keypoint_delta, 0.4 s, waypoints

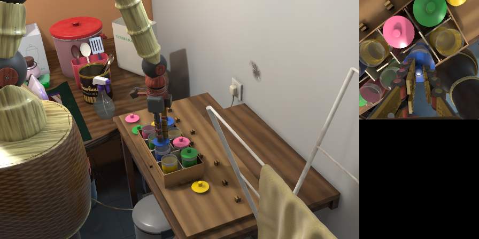R -115 920 1276, 0 100 0, -18 0 -98, 13. Base. Camera 1085, -3 56 83, 100 5 0

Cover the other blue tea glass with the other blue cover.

R501524499500501495501501504 B500500500
